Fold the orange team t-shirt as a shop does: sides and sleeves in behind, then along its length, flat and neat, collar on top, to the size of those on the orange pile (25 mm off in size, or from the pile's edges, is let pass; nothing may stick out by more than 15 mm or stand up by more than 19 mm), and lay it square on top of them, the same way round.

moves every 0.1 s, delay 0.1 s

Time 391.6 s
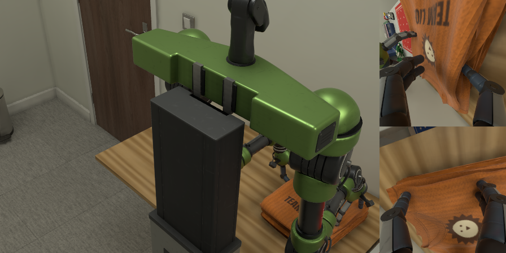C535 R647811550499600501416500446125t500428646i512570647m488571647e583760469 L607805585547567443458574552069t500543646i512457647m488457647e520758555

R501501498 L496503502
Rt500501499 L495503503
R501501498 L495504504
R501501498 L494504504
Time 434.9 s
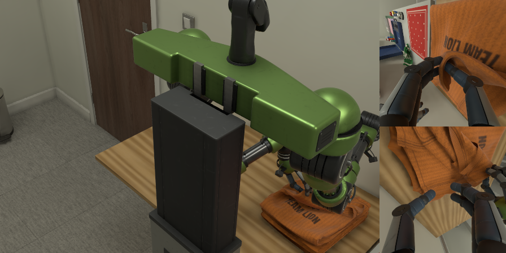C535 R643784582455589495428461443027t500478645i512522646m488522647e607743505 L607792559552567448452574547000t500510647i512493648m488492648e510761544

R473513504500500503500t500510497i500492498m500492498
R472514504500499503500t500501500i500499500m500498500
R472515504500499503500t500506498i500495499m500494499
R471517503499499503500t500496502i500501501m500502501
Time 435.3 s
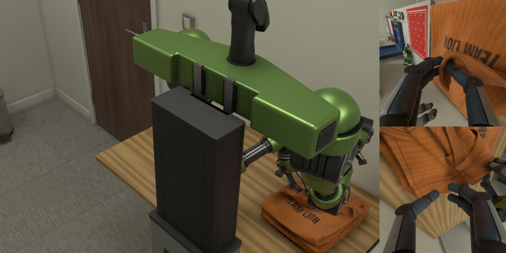C535 R635788584453588494429458443015t500485644i512517645m488516646e604745504 L607792560552567448452574547000t500510647i512493648m488492648e510761544

R471518503499500503500
R472520502
R472522502
R474524501
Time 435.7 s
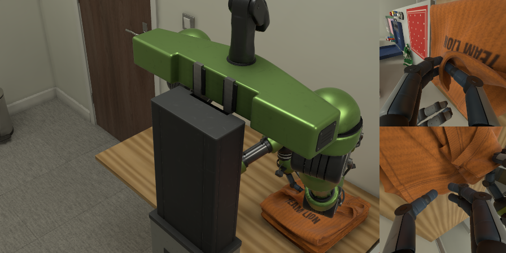C535 R625794585450586493431455443019t500481645i512518646m488517646e600746503 L607792560552567448452574547000t500510647i512493648m488492648e510761544

R477525500
R481525500
R486524499
R490523499
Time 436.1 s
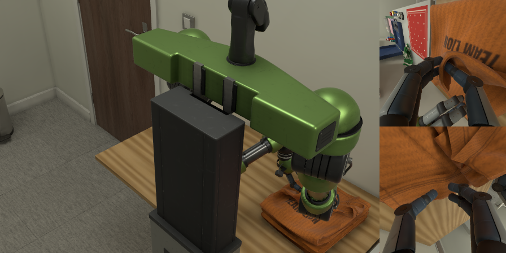C535 R618803586450586493431455443020t500481645i512518646m488518646e597748502 L607792560552567448452574547000t500510647i512493648m488492648e510761544

R494521499
R496519498
R498513498
hold
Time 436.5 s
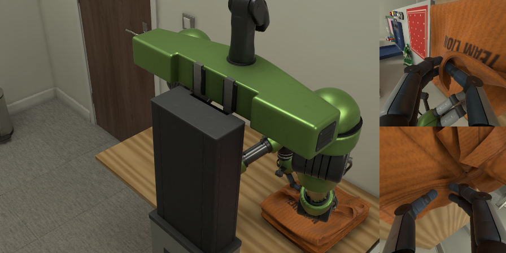C535 R616810586450586493431455443020t500481645i512518646m488518646e595749501 L607792560552567448452574547000t500510647i512493648m488492648e510761544

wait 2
R500502497t500498501
R501501497t500497501
R502501496
R503501494t500496501
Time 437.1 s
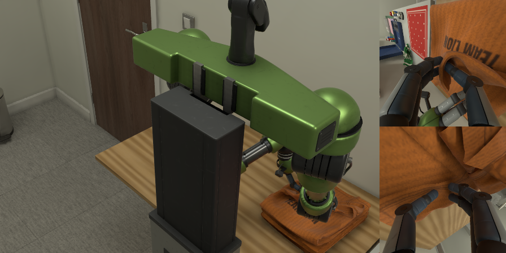C535 R617810586450586494431456443018t500483645i512518646m488518646e595749501 L607792560552567448452574547000t500510647i512493648m488492648e510761544

R504501493
R505501493t500495501
R506501493t500495502
R506500493t500495502
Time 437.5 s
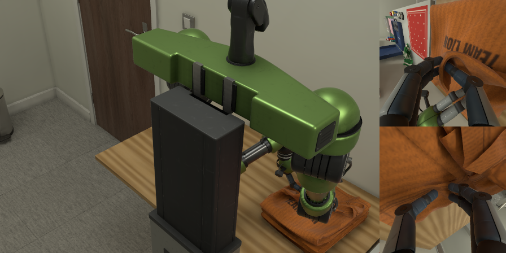C535 R617810585450586494431456443018t500483645i512518646m488518646e596749500 L607792560552567448452574547000t500510647i512493648m488492648e510761544

R505500493t500495502
R505501494t500495502
R504501494
R504501495t500495501
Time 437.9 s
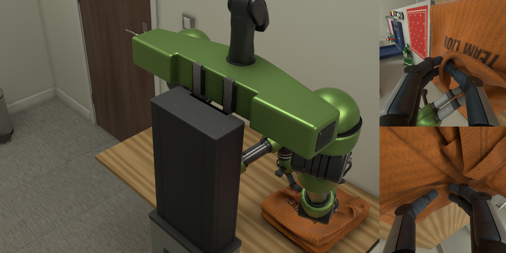C535 R619810583450586494431456443019t500482645i512518646m488518646e596749499 L607792560552567448452574547000t500510647i512493648m488492648e510761544

R503501495t500494501
hold
hold
hold
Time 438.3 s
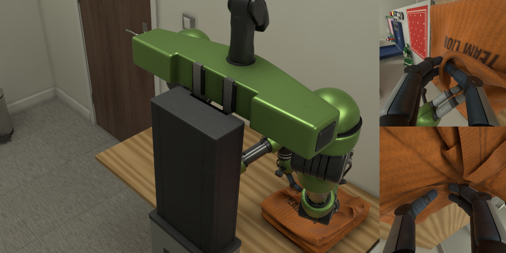C535 R620810583450586494431456443019t500481645i512518646m488518646e596750499 L607792560552567448452574547000t500510647i512493648m488492648e510761544

Rt500494502
hold
R500500498t500489501i500505500m500505500
R501493498t500482501i500510500m500510500
R503485499t500481500
R506479501500502500500t500483500
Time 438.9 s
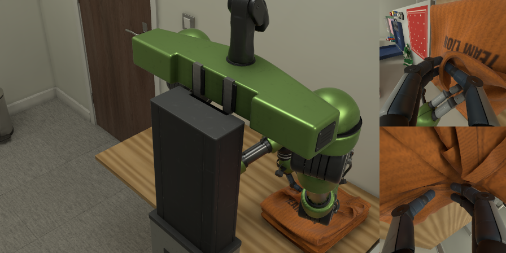C535 R620809582450586494431455443034t500473646i512524646m488524647e596750499 L607792559552567448452574547000t500510647i512493648m488492648e510761544

R508476502499504500500t500490500
R510476504499507500500t500501500
R512478504498509499500t500508500
R515480506498511499500t500509500
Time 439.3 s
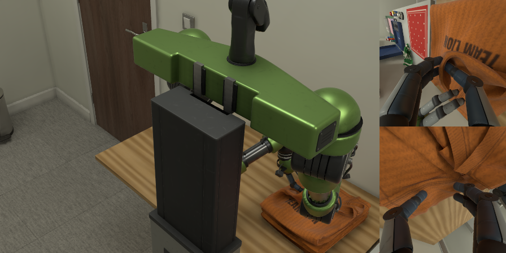C535 R623802583450586495428455447048t500462646i512528646m488528647e598749500 L607792560552567448452574547000t500510647i512493648m488492648e510761544

R517482508498511499500t500507500
R519486509498511499500
R520489509498511499500
R519492509499510499500
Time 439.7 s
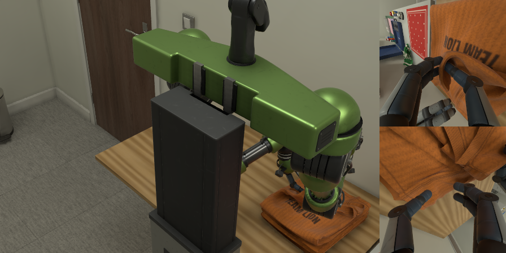C535 R629797586450587500422455458040t500471646i512528646m488528647e600747503 L607792560552567448452574547000t500510647i512493648m488492648e510761544

R516495508499508499500
R511497506
hold
R502499500500501499500
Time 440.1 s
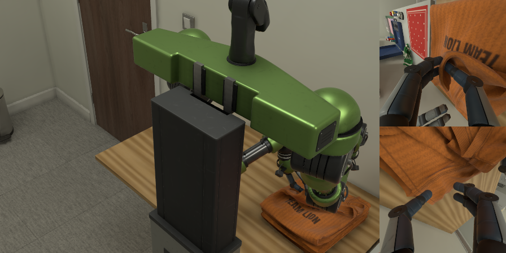C535 R634795588451587503418455464040t500471646i512528646m488528647e603744506 L607792560552567448452574547000t500510647i512493648m488492648e510761544

R500499499
hold
hold
R494500497500498500500t500505500i500496500m500496500
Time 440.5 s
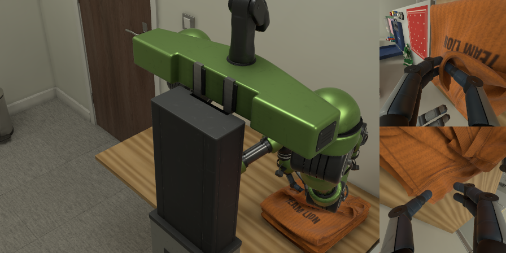C535 R634795589451587503418455465040t500471646i512528646m488528647e603744506 L607792560552567448452574547000t500510647i512493648m488492648e510761544

R489500495501497500500i500490500m500495500
R484501493501495501500t500505500i500496500m500495500
R481503492501493501500t500505500i500495500m500495500
R479506491501492501500t500505500i500496500m500495500
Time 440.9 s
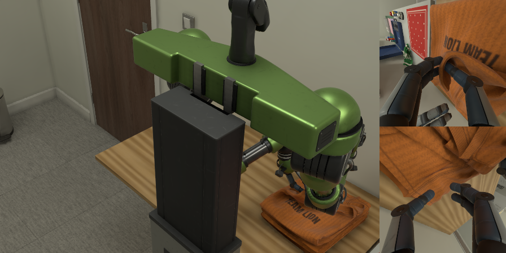C535 R631796587451587502419455462029t500476646i512522646m488523646e602745505 L607792560552567448452574547000t500510647i512493648m488492648e510761544

R478508491502491501500t500502499i500499500m500499500
R479511491502490501500t500508497i500494498m500494498
R479513492502490501500t500503499i500498499m500498499
R481515492502490501500t500508498i500494499m500494499
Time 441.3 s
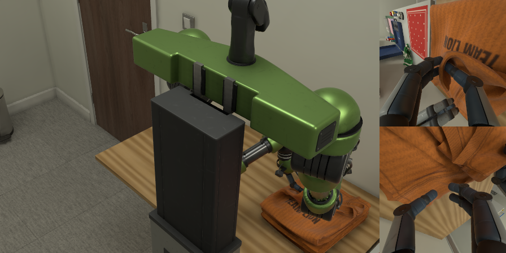C535 R624798585450587498424455453018t500483644i512517646m488518646e599748502 L607792560552567448452574547000t500510647i512493648m488492648e510761544

R482516493501490501500t500511496i500492498m500491498
R485517494501492501500t500496501i500502501m500501501
R487519495501494501500t500492503
R490520496
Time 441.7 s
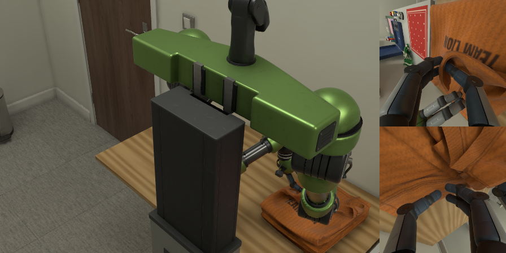C535 R619804583450586494430455445010t500487643i512514645m488514645e596750499 L607792560552567448452574547000t500510647i512493648m488492648e510761544

R493520497m500503501
R496514497
R500508496
R503503496
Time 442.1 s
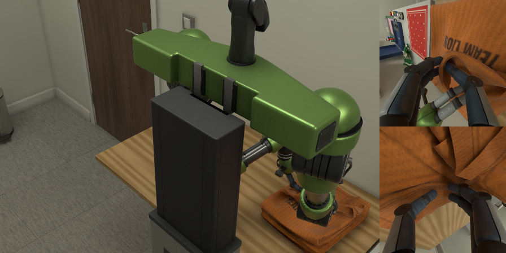C535 R617810582449586493431455443020t500481645i512518646m488518647e595750498 L607792560552567448452574547000t500510647i512493648m488492648e510761544

R505502495
R507501494
R508501493
R509501493
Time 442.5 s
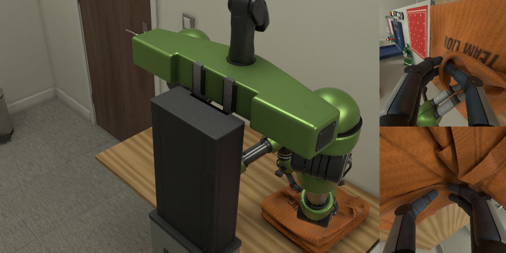C535 R619810581449586494431455443018t500482645i512518646m488518647e595751497 L607792560552567448452574547000t500510647i512493648m488492648e510761544

R509501493
R508501493t500497501
R507501493t500496501
R507501493
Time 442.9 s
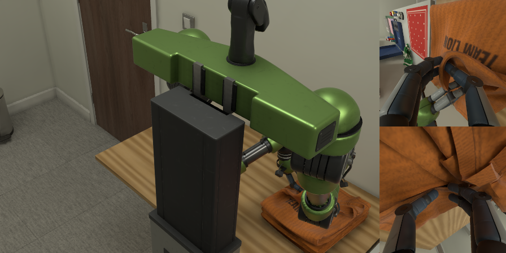C535 R621810579449586494431455443018t500483645i512518646m488518647e596751497 L607792560552567448452574547000t500510647i512493648m488492648e510761544

R506501494t500495502
hold
Rt500494502
hold
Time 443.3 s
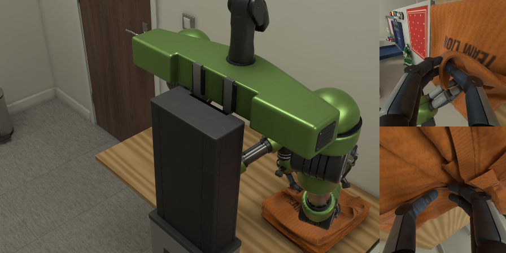C535 R623810578449586494431455443018t500483645i512518646m488518647e597751496 L607792560552567448452574547000t500510647i512493648m488492648e510761544

hold
Rt500493502
R501499498
R502494499
R503489500t500493502
R504485502t500494501
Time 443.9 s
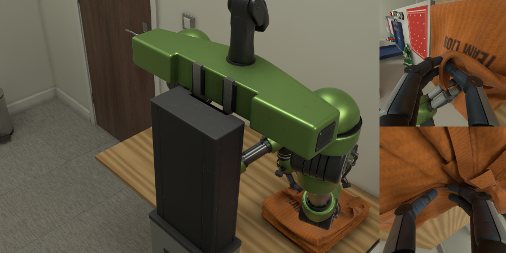C535 R623810578449586494431455443021t500480646i512518646m488518647e597751496 L607792560552567448452574547000t500510647i512493648m488492648e510761544

R505486505
R506489508t500502499
R508493512t500504499
R510495518t500505499
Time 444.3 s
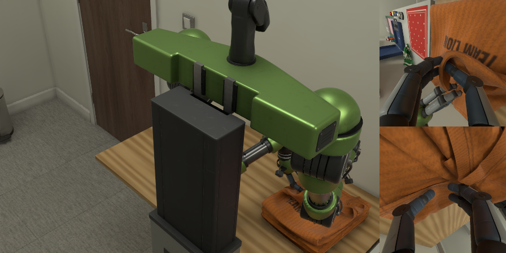C535 R625806580449586494431455443024t500477646i512518646m488518647e598750497 L607792559552567448452574547000t500510647i512493648m488492648e510761544

R511497522
R512497525
R511499524
R510501520
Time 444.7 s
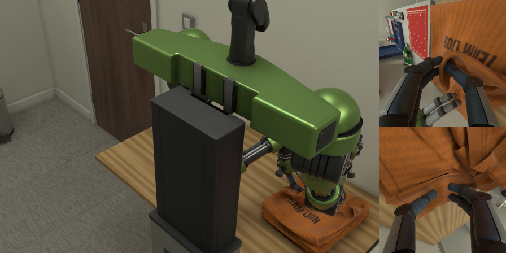C535 R629805587449586493431455443020t500481646i512518646m488518647e602745504 L607792560552567448452574547000t500510647i512493648m488492648e510761544

R508505515
R506510511
R505513509
R504514507
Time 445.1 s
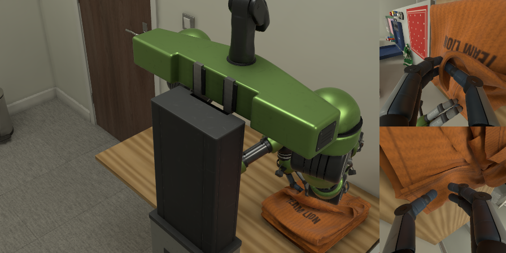C535 R632807592449586493431455443020t500481646i512518646m488518647e605740511 L607792560552567448452574547000t500510647i512493648m488492648e510761544

R503512505
R501507502
hold
R499502499t500497501
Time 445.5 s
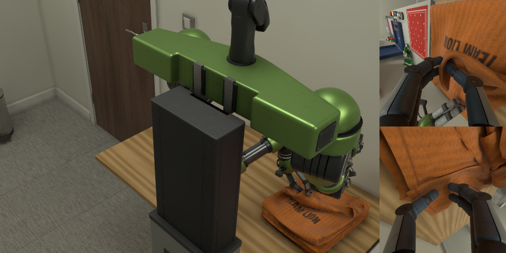C535 R633810594449586493431455443017t500484645i512518646m488518647e607737514 L607792560552567448452574547000t500510647i512493648m488492648e510761544

Rt500496501
Rt500495501
Rt500494502
R499501498
R500501497t500493502
R502501495t500492502
R503501493
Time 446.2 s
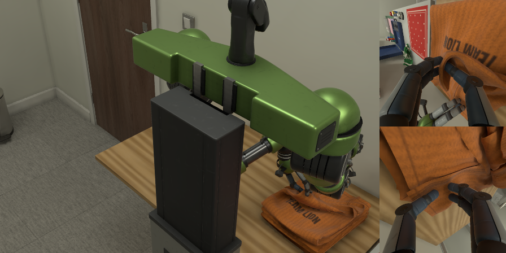C535 R633810594450586494431455443017t500484644i512518646m488518647e607737514 L607792559552567448452574547000t500510647i512493648m488492648e510761544

R504502492t500492503
R505502491t500492503
R506502490
R506503489t500492502
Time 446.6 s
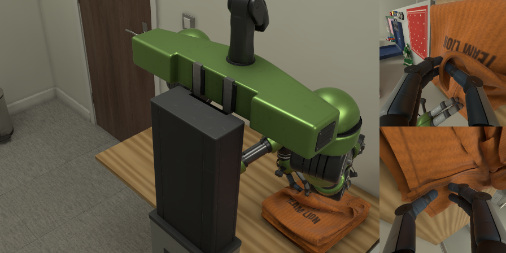C535 R634810593450586494431456443019t500482645i512518646m488518647e607738513 L607792560552567448452574547000t500510647i512493648m488492648e510761544

R506503488
R505503489t500492502
R505503489
R504503491
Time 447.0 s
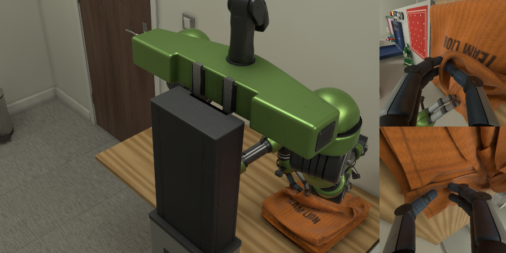C535 R636810590450586494431456443020t500481646i512518646m488518647e607739511 L607792560552567448452574547000t500510647i512493648m488492648e510761544

R503503492
hold
hold
hold
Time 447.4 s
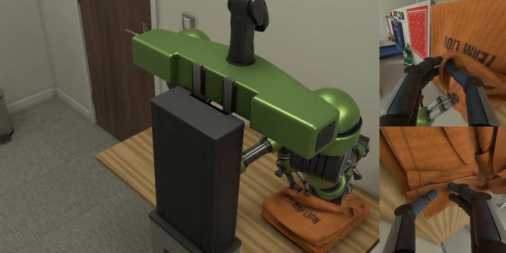C535 R637810589450586494431456443020t500481646i512518646m488518647e608739510 L607792560552567448452574547000t500510647i512493648m488492648e510761544

hold
R501495496t500483501i500509500m500509500
R502487497t500477500i500513500m500513500
R502479499499501498500t500477500
R502474501498502496500t500483499m500506500
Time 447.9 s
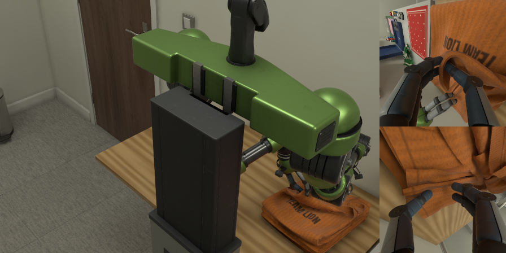C535 R637809588450586494431455443036t500471646i512524646m488525647e608740509 L607792560552567448452574547000t500510647i512493648m488492648e510761544

R500471502497504493500
R498471502497505491500t500507500
R496473503497505489500t500512500
R496477503497505489500t500511500
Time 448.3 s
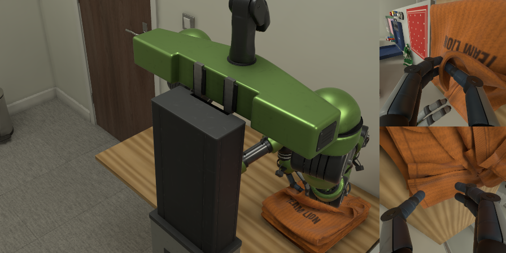C535 R638800589455589493426459447056t500457645i512531646m488530647e606741509 L607792560552567448452574547000t500510647i512493648m488492648e510761544

R496483503497505490500t500506500
R497487502497505492500
hold
hold
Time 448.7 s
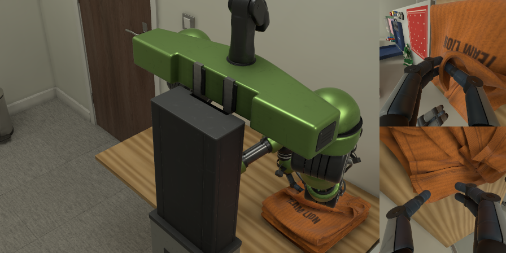C535 R637794591466594493418466453045t500468645i512531646m488530647e602742509 L607792560552567448452574547000t500510647i512493648m488492648e510761544

R499498500
hold
R499499499
hold
R499499499t500504500i500496500m500496500
R497500503501499500500t500505500m500495500
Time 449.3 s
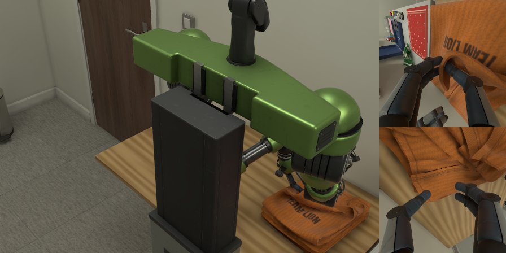C535 R637793591467594492418467454045t500468645i512531646m488530647e602742510 L607792560552567448452574547000t500510647i512493648m488492648e510761544

R495501507502499501500i500496500
R493503511503499502500t500505499i500497500m500496499
R492505513503499503500t500501500m500499500
R490508514504498504500
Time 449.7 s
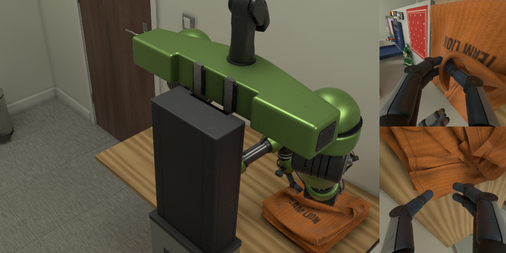C535 R636794592466594493418467453036t500473645i512527646m488526647e602741511 L607792560552567448452574547000t500510647i512493648m488492648e510761544

R489511514505498504500
R489514514505498504500
R489516513505498504500
R489517512505498504500
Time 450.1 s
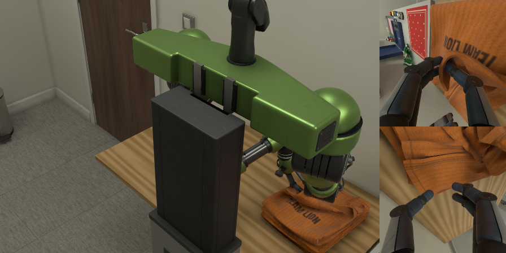C535 R633797598462592497421466449034t500474645i512525646m488525647e602740513 L607792560552567448452574547000t500510647i512493648m488492648e510761544

R490519510505498504500
R491520508
R492521506
R492520504
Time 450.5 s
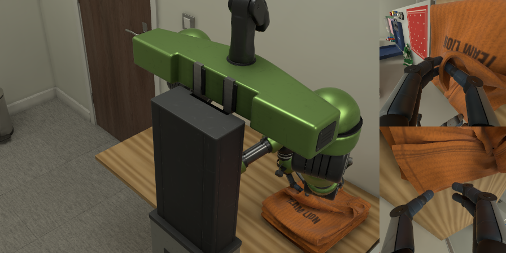C535 R629804602458591500424465446034t500474645i512525646m488525647e602738514 L607792560552567448452574547000t500510647i512493648m488492648e510761544

R493519502501500500500
R494513500
R494507499
R493502498
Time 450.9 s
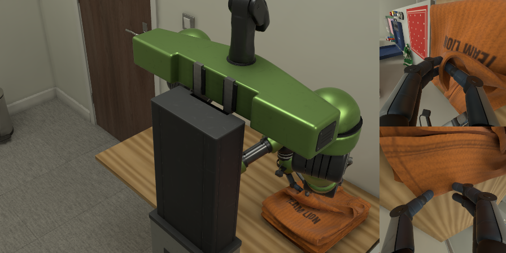C535 R628809603458591501424465446034t500474645i512525646m488525647e602738515 L607792560552567448452574547000t500510647i512493648m488492648e510761544

R491502497
R490502496
R490502496t500499500
R490502496t500498501
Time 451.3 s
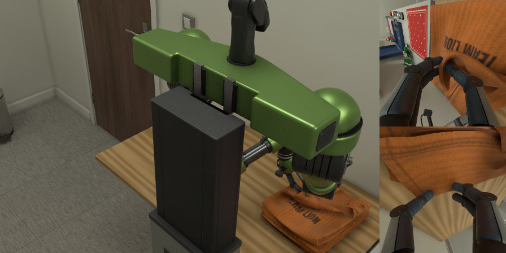C535 R626810603458591502424466445034t500474645i512525646m488525647e601739514 L607792559552567448452574547000t500510647i512493648m488492648e510761544

R490502496
R491502496
R492502496
R493502497
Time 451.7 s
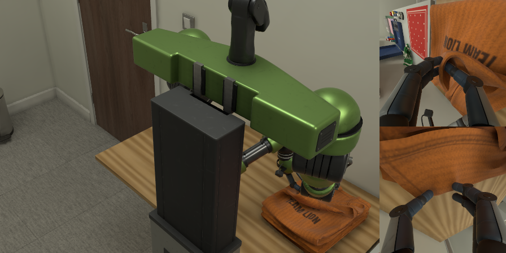C535 R623810603458591502423466445035t500473645i512525646m488525647e599740513 L607792559552567448452574547000t500510647i512493648m488492648e510761544

hold
hold
hold
hold
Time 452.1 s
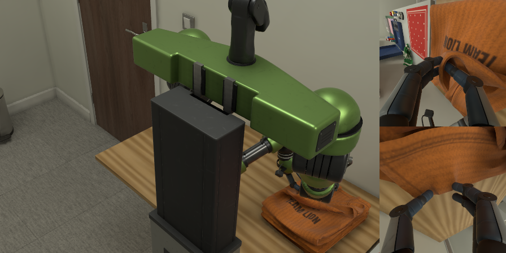C535 R622810602458591502423466445035t500473646i512525646m488525647e598741513 L607792560552567448452574547000t500510647i512493648m488492648e510761544

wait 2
R499496497t500494500i500505500m500505500
R500489497t500493500
R502482498t500493500
R504477498t500497500
R505476497498501498500t500501500
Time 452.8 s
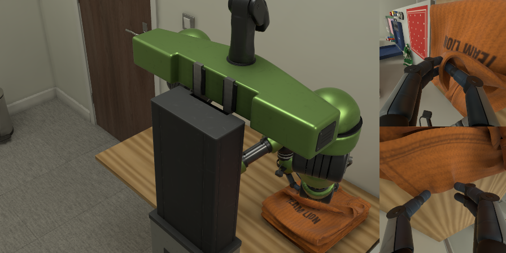C535 R622807602458591501424465445045t500467646i512530646m488530647e598741512 L607792560552567448452574547000t500510647i512493648m488492648e510761544

R507477496496502497500
R509478494495502495500
R512479493494502495500
R514482491494502495500
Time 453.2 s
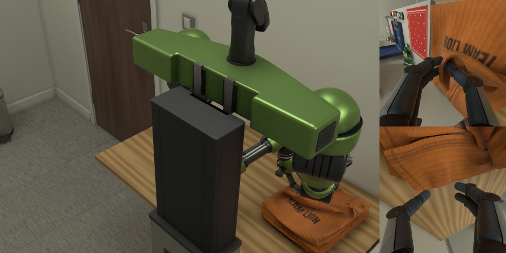C535 R624800601460592499422466448045t500468646i512530646m488530647e599741513 L607792560552567448452574547000t500510647i512493648m488492648e510761544

R516484489494502495500
R517487488494502495500
R517490487495501496500
R515493488496501496500
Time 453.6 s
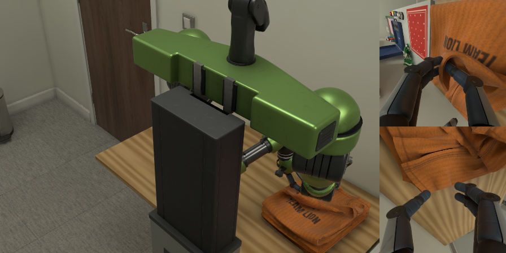C535 R629796599465593494419467451045t500468646i512530646m488530647e600740514 L607792560552567448452574547000t500510647i512493648m488492648e510761544

R513495488496501497500
R509497492
hold
hold
